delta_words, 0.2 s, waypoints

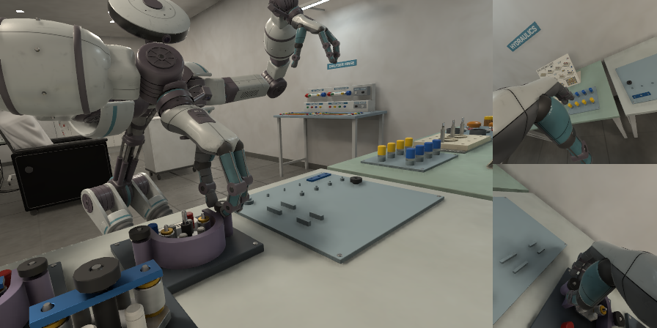R -56 171 476, 1 100 -1, 69 -1 -72, 33, tips 21 31 153, 34 85 155, 9 85 154. L 247 -106 1103, 0 100 0, -83 0 55, 119, tips 22 14 152, 30 -130 154, 6 -130 154. Camera 241, -2 23 97, 100 7 0

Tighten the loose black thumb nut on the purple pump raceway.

R right 1 away 1 cw 3 close 8t500504500i500495500m500495500 L right 0
